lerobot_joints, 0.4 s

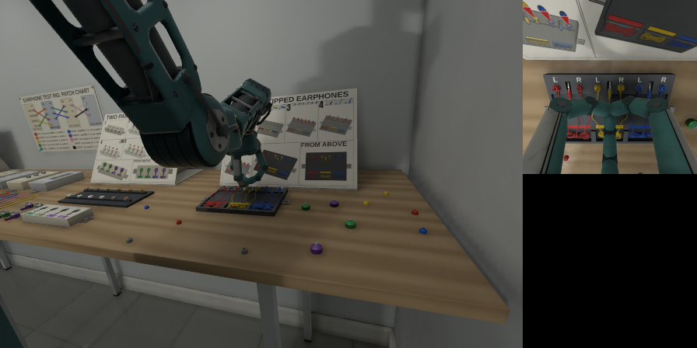R joints -58 25 81 34 -82 122, 286 442 36, 3 4 -100, 47 -88 -3, 0, tips 0 -8 135, 7 4 136, -7 4 137. Torso joints 685. Base. Camera 195 -172 255, 20 93 -30, 97 -24 -10
{"j1.pos": -57.8, "j2.pos": 25.0, "j3.pos": 81.3, "j4.pos": 34.3, "j5.pos": -82.1, "j6.pos": 121.7, "grip.pos": 0, "thumb_x.pos": 0.0, "thumb_y.pos": -7.9, "thumb_z.pos": 135.5, "index_x.pos": 7.1, "index_y.pos": 4.1, "index_z.pos": 136.2, "middle_x.pos": -6.8, "middle_y.pos": 3.9, "middle_z.pos": 136.7, "t1.pos": 685.3, "forward.pos": 0.0, "left.pos": 0.0, "turn_left.pos": 0.0}

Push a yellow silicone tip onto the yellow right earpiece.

{"j1.pos": -57.8, "j2.pos": 26.9, "j3.pos": 79.3, "j4.pos": 34.2, "j5.pos": -84.4, "j6.pos": 123.3, "grip.pos": 0, "thumb_x.pos": 0.0, "thumb_y.pos": -6.6, "thumb_z.pos": 134.5, "index_x.pos": 4.9, "index_y.pos": 2.4, "index_z.pos": 134.1, "middle_x.pos": -3.9, "middle_y.pos": 2.4, "middle_z.pos": 134.4, "t1.pos": 685.3, "forward.pos": 0.0, "left.pos": 0.0, "turn_left.pos": 0.0}
